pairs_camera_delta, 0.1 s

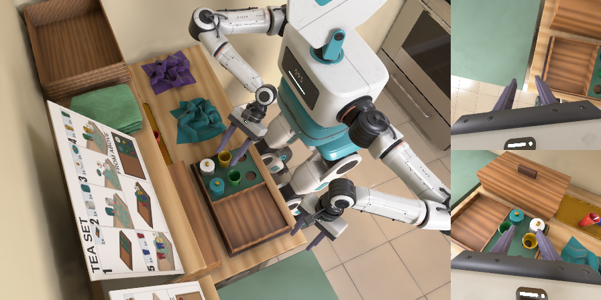R 5 21 1253, -49 76 42, -69 -63 35, 59. L 234 269 1086, -21 63 75, -69 -64 34, 50. Base. Camera 1230, 3 -49 -87

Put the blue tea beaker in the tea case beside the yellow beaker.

R: position x=-31 y=-31 z=+12 rotation rx=+0.7 ry=+1.1 rz=+0.6 | L: position x=+0 y=+0 z=+0 rotation rx=+0.0 ry=+0.0 rz=+0.0 | base forward=+0 left=+0 turn_left=+0.0
